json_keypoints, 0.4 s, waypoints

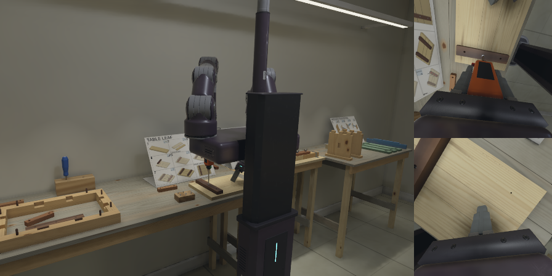R 343 -220 855, 29 29 -91, 71 -71 0, 0. L 340 -44 1011, 0 0 -100, -100 -2 0, 46. Base. Camera -877 774 1414, 82 -54 -20, -55 -84 2
{"right": {"points": [307.6, -255.1, 964.7, 335.8, -212.9, 855.5, 349.9, -227.1, 855.5]}, "left": {"points": [340.4, -44.2, 1130.6, 307.3, -44.8, 1010.6, 373.5, -43.5, 1010.6]}, "base": [0.0, 0.0, 0.000]}

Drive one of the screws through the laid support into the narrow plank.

{"right": {"points": [308.6, -254.6, 957.6, 336.0, -212.3, 848.3, 350.3, -226.6, 848.2]}, "left": {"points": [339.7, -43.5, 1120.7, 312.1, -44.4, 1000.5, 368.5, -43.8, 1000.8]}, "base": [-0.1, -0.2, 0.000]}
